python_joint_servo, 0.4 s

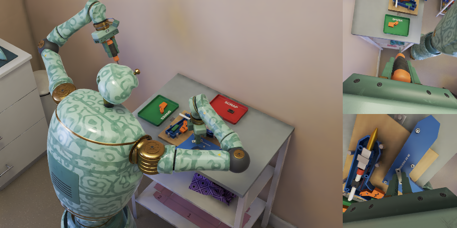R joints 104 55 -78 129 -128 121 73, 443 -213 45, 0 0 -100, -64 -77 0, 11. L joints 124 69 -65 106 -103 135 92, 448 293 256, 0 -43 -90, -100 0 0, 31. Torso joints 149. Base. Camera -623 -1019 1514, 53 48 -70, 67 -75 0
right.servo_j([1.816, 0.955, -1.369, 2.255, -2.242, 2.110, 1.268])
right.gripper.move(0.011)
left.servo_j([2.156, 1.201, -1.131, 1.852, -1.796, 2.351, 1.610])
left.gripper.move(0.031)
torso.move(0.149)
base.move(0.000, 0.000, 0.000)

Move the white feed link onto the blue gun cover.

right.servo_j([1.819, 0.954, -1.369, 2.252, -2.241, 2.112, 1.266])
right.gripper.move(0.022)
left.servo_j([2.156, 1.201, -1.131, 1.851, -1.796, 2.352, 1.610])
left.gripper.move(0.000)
